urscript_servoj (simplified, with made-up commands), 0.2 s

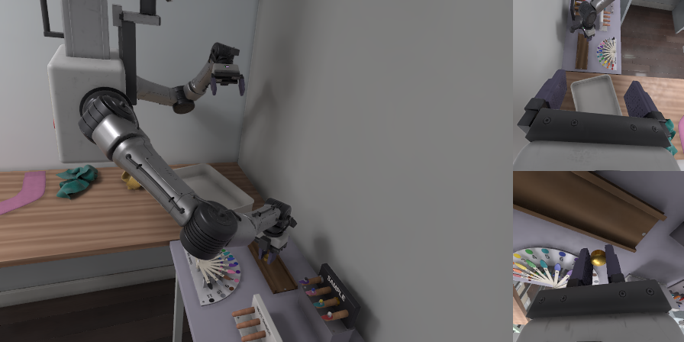R joints 52 54 -75 92 67 -75 5, 498 -352 879, 0 0 -100, 55 -83 0, 23. L joints 63 30 -30 114 -78 89 -19, 453 83 1306, -4 -80 -60, -100 8 -4, 94. Torso joints 436. Base. Camera 49 -1103 1614, 39 81 -45, 92 -36 14
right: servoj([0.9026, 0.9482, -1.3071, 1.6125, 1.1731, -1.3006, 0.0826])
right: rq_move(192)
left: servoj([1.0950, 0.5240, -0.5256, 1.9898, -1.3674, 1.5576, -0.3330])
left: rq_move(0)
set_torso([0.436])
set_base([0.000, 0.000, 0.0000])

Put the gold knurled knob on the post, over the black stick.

right: servoj([0.9298, 1.0069, -1.3775, 1.7398, 1.1710, -1.2824, -0.2714])
right: rq_move(255)
left: servoj([1.0999, 0.5226, -0.5255, 1.9880, -1.3659, 1.5591, -0.3301])
set_torso([0.434])
